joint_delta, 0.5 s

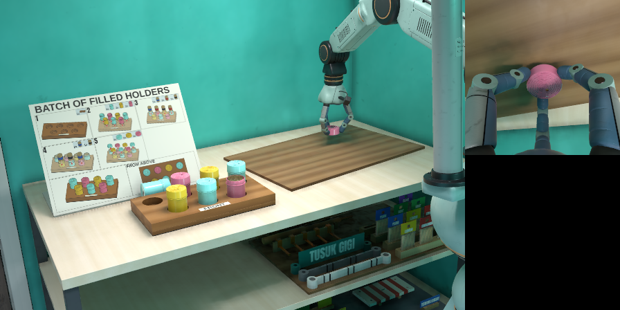R joints 4 59 58 1 55 -57, 653 -51 60, 2 0 -100, 61 79 1, 44, tips 0 -27 146, 27 16 146, -27 16 146. Torso joints 302. Base. Camera -819 1003 602, 86 -40 -33, -44 -90 -5

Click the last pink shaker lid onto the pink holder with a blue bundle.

R449315845508317523485t500516493i479488491m522487490
